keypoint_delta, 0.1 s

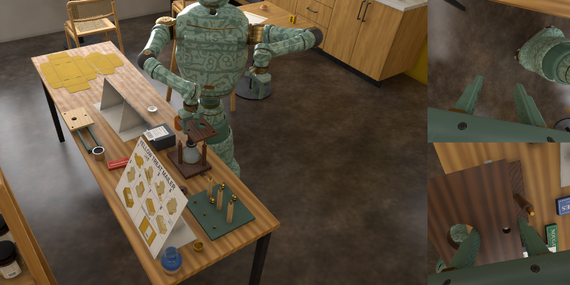R -64 1080 1356, 0 100 -1, -84 0 -54, 57. L 246 952 1484, 1 100 0, -51 0 86, 49. Base. Camera 1292, 3 65 76, 100 -4 0

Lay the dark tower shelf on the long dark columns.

R489501491494499500505499506 L500500500 B500500500
